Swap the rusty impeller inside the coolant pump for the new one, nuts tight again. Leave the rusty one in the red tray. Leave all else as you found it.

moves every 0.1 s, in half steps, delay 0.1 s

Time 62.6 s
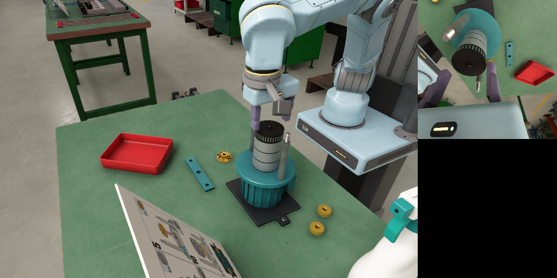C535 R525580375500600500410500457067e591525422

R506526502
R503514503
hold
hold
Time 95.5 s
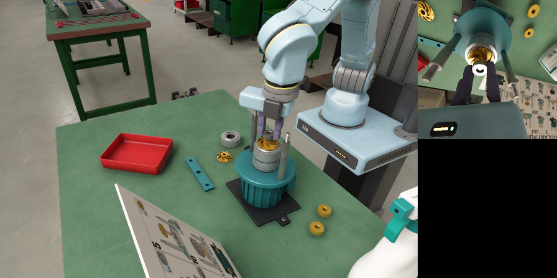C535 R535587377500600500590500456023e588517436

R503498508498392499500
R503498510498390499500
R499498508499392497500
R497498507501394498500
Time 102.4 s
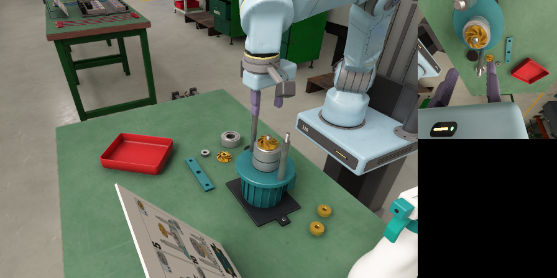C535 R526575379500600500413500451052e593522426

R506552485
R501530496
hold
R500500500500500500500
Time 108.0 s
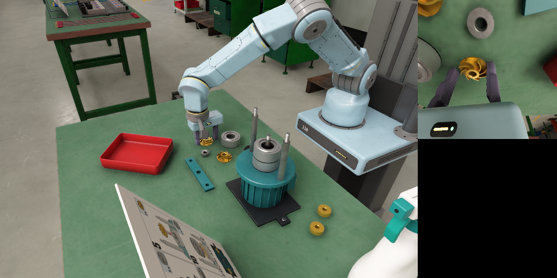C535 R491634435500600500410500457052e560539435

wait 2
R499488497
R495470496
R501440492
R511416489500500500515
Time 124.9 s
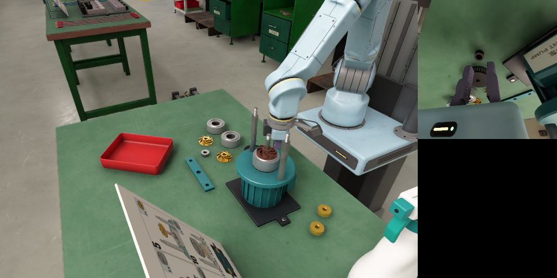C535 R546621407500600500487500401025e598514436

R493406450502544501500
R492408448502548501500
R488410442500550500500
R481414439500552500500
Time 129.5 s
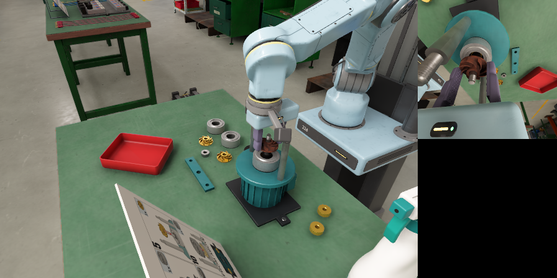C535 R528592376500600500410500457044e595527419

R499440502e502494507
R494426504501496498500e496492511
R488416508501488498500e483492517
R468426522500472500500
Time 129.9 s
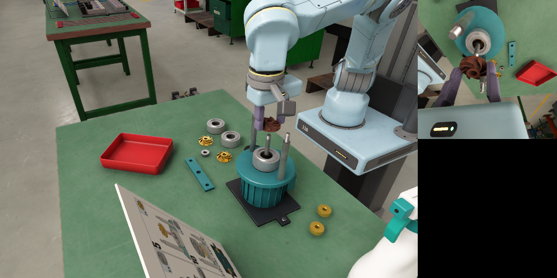C535 R527578376500600500411500455044e595525421

R448440534500456500500
R426462548498440499500
R413486559498428499500
R407500563500420500500
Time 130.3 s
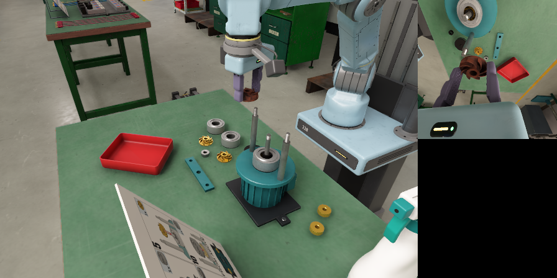C535 R514567385500600500433500426044e585525427

R410506562500418500500
R410518560500416500500
R415528559497416501500
R418542556497414501500
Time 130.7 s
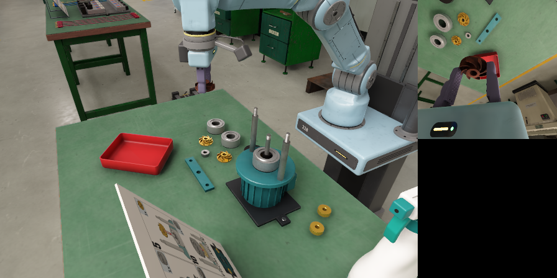C535 R495569398501600500488500401044e567532435

R423554556499412502500
R429570550500414500500
R438578545500416500500
R443584542499418502500
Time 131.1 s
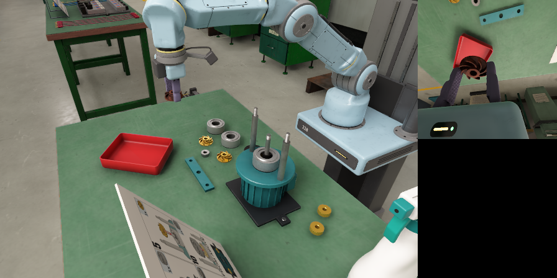C535 R479582410501600500550500413044e554541442

R446588541499420502500
R446588539499422502500
R445594537500422500500
R452594531500432500500
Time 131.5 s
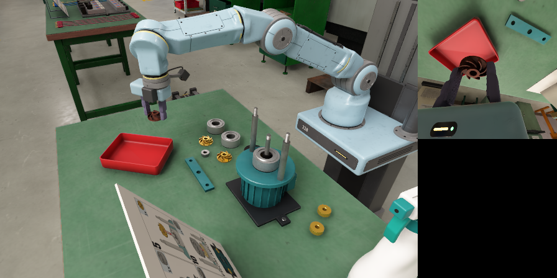C535 R466601419500600500590500457044e544551448

R458596525499444502500
R471582514499466502500
R483562504500484500500
R493534497500494500500
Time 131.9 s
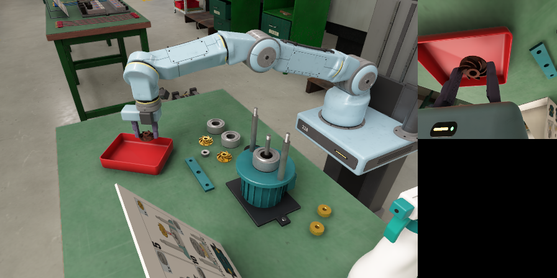C535 R459619424500600500600500490044e536565451

hold
R500498500
hold
R500502500
R500512500
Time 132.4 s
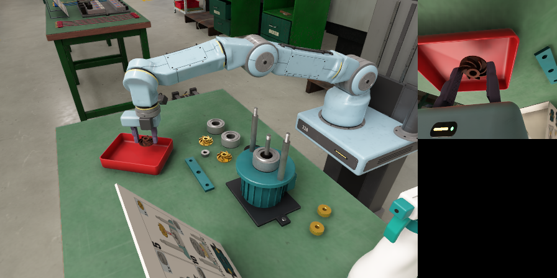C535 R458622423500600500600500492044e535568451

R498526499
R498538499
R501542498
R503534499
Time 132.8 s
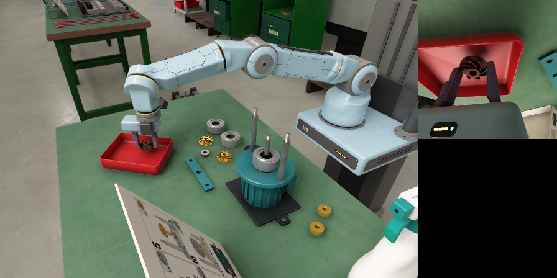C535 R458627423500600500600500492044e534570451

R500522500
hold
R500506500
R500506500
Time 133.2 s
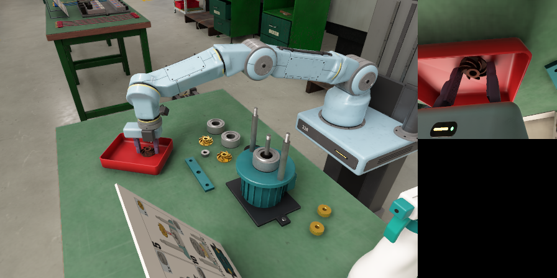C535 R458632423500600500600500492044e534571451

hold
R500506500500500500510
R500506500500500500507
hold
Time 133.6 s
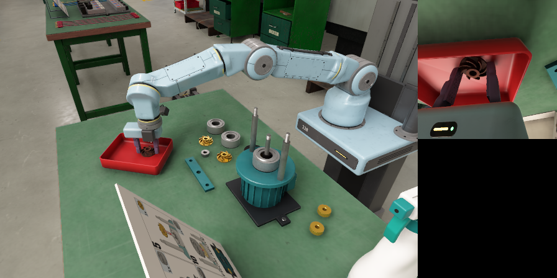C535 R458632423500600500600500492047e534571451

hold
hold
hold
R504490500
R507476498
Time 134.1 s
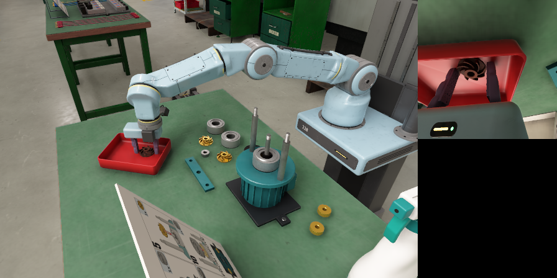C535 R458632423499600500600501492051e534570451

R506462500
R506458500500502500500
R515456501500512500500
R526454499500528500500
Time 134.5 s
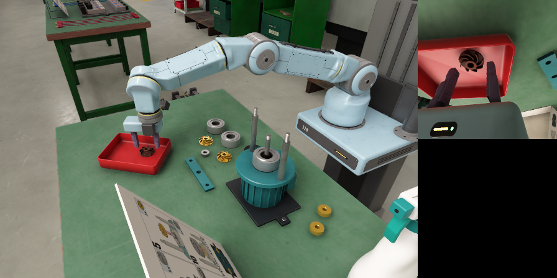C535 R459626423500600500600500491051e535566451

R540464496500554500500
R550478492500576500500
R556488487501588498500e549436474
R554496489501592498500
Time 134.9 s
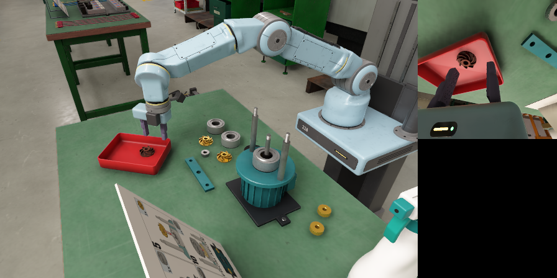C535 R467618422500600500589500455051e543551450

R554500487503594499500
R554498489502594501500
R556498487500598500500
R556498487500598500500
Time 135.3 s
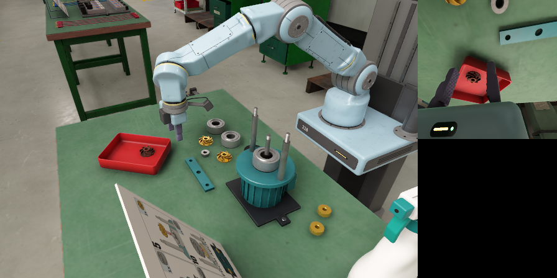C535 R479617420500600500540500408051e553541443

R556498487501596498500
R555498485501596498500
R554500487503596499500
R554502487503594499500
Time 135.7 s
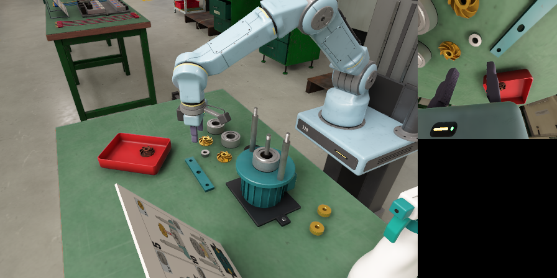C535 R491617417500600499468499405051e564534436

R552510488500590500500e549494457
R544520491500578500500
R531532493500554500500
R517536496500530500500
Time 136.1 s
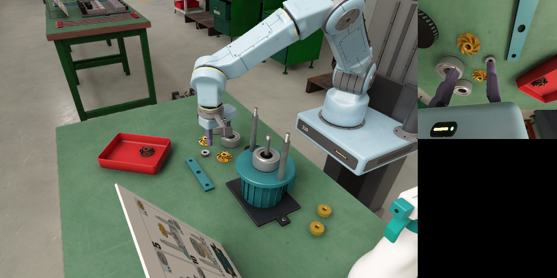C535 R502619414500600500417500445051e574532427

R507524498501512498500
hold
R499500502500500500500
hold
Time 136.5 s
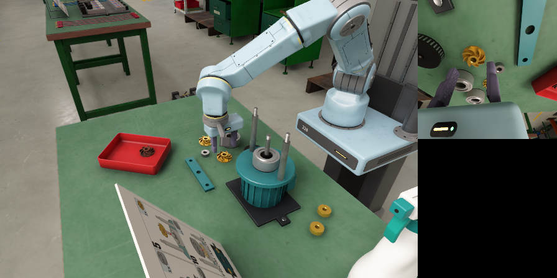C535 R504624414500600500410500457051e575534424

R500500500
R501502498
R500512500
R502524501
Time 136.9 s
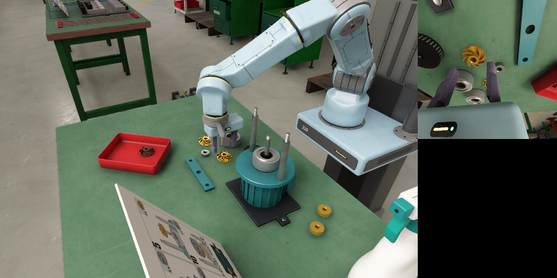C535 R504625414500600500410500457051e575534424

R502532501
R502536501
R504530501
R507518505
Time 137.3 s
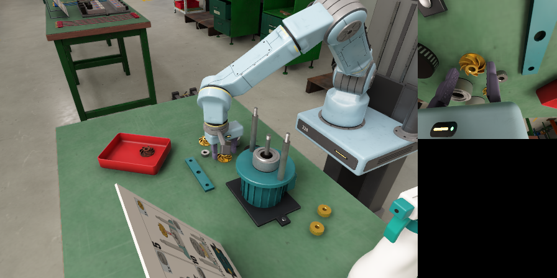C535 R505632414500600500410500457051e573537423

R507508503
R502502501
hold
R500500500500500500460
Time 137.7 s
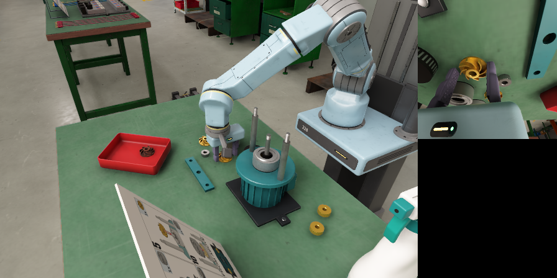C535 R506633414500600500410500457051e573537423

R500500500500500500460
R500500500500500500460
R500500500500500500490
R500500500500500500490
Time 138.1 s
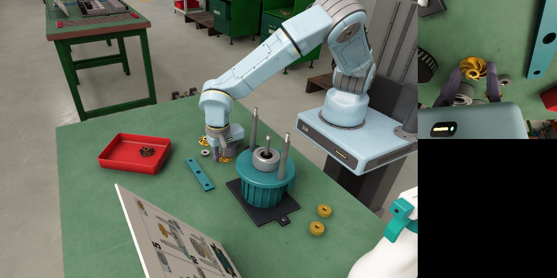C535 R506633415500600500410500457045e573537423

R500500500500500500490
hold
hold
R500478500
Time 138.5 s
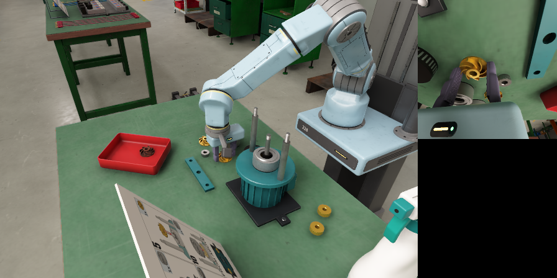C535 R506633415500600500410500457044e573537423

R499454497
R498428493
R495410490
R495398485
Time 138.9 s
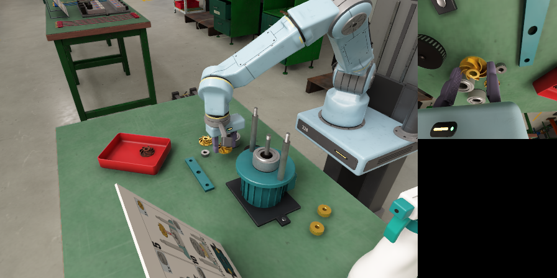C535 R505622413500600500410500457044e576533424

R493398480
R492400476
R492400471
R498402467
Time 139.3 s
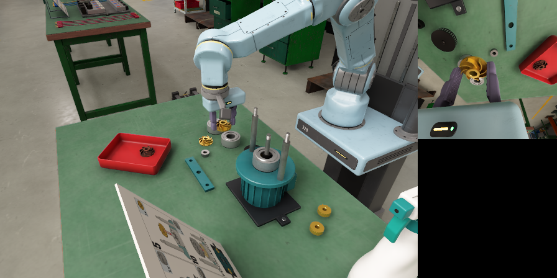C535 R504599409500600500410500457044e580527428

R504406463
R515412454
R528422444
R543438433
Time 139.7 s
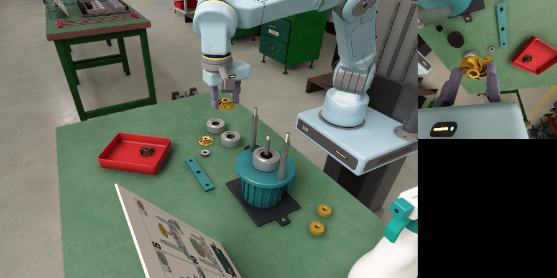C535 R506579400500600500410500457044e582525430

R556456427
R566480425
R569500428e545502468
R561526438
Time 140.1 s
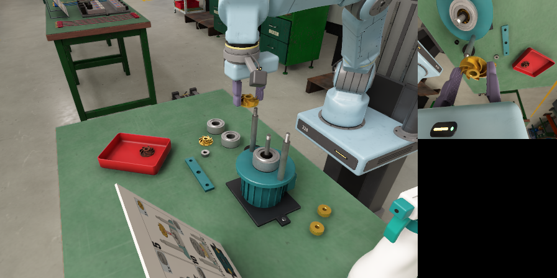C535 R519571384500600500410500457044e588524426

R546548453
R527554474
R513548488
R503526497
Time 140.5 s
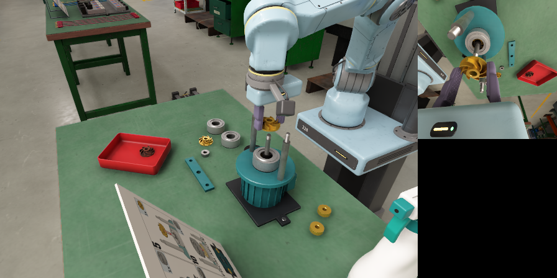C535 R528581376500600500410500457044e596526420

R500508500
hold
hold
R500508500
R499516502
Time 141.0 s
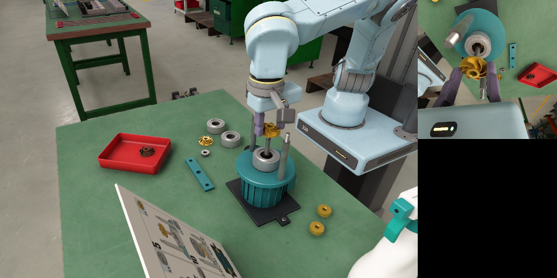C535 R528583376500600500410500457044e596526420

R498522499
R498524499
R500534500
R499542502
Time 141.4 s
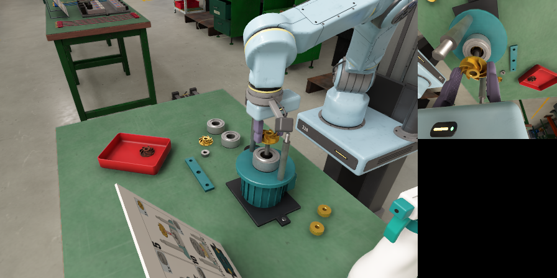C535 R528589376500600500410500457044e596527419

R500542500
R500536500
R500528500
R500518500
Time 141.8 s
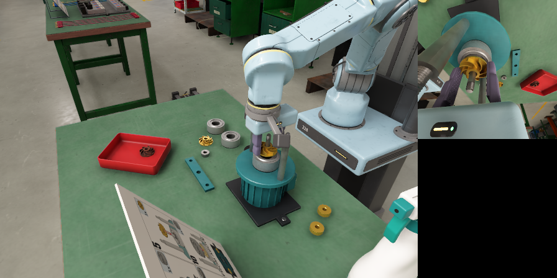C535 R528597376500600500410500457044e596529417

R500508500
hold
hold
R500504500500500500510
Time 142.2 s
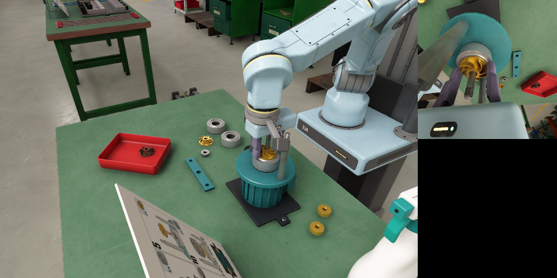C535 R528598376500600500410500457044e596529416

R500504500500500500507
hold
hold
hold
hold
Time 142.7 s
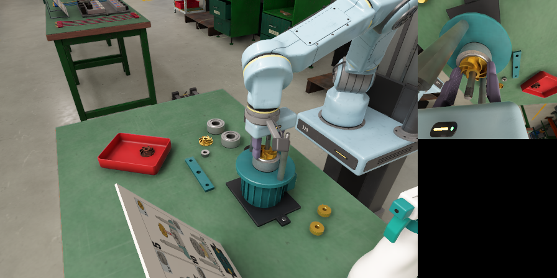C535 R527599376500600500410500457046e596529416

hold
hold
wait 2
R496486499
R494468498
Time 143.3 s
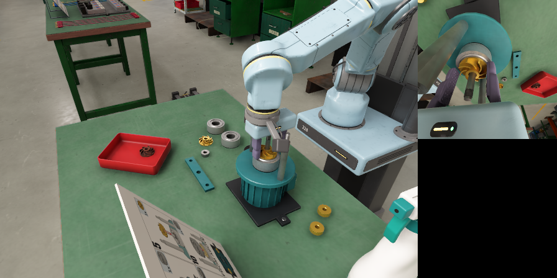C535 R527599376500600500410500457051e596529416

R494444498
R500428500500500500473
R508436507500496500500
R521454517500488500500
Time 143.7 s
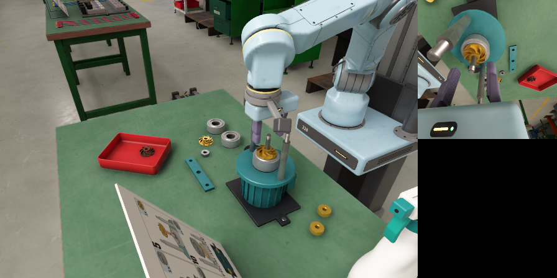C535 R527586376500600500410500456044e595527419

R549476534500470500500
R572494553500454500500
R575520567500444500500
R561546571500440500500
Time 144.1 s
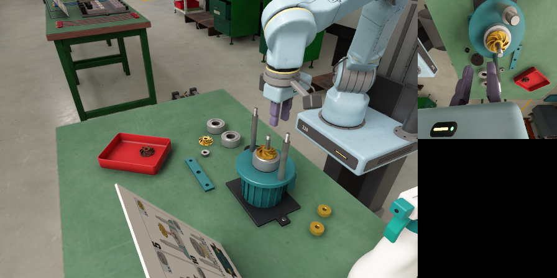C535 R538582384500600499424499435024e603517428

R544566569502438501500
R529580565502440501500
R514590559501444498500
R504594555501450498500
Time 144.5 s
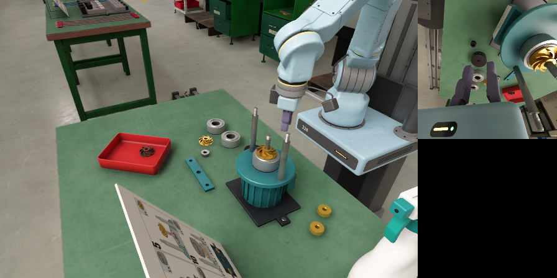C535 R547598399499600500461500408024e607509439

R499598547500458500500e470514484
R500596534500466500500
R500580522500478500500
R500558511
